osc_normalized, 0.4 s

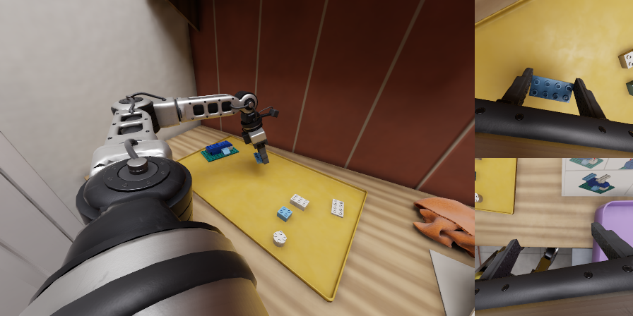R 327 -91 247, 27 22 -94, 64 -77 0, 110. L 403 485 92, 33 -12 -94, -33 -94 0, 63. Base. Head 62 34. Camera 81 78 418, 39 74 -56, 88 -47 0

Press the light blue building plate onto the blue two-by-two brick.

[0.000, 0.000, 0.000, 0.000, 0.000, 0.000, -1.00, -0.321, 0.515, 0.018, 0.000, 0.000, 0.232, 0.04, 0.000, 0.000, 0.000, 0.000, 0.000]
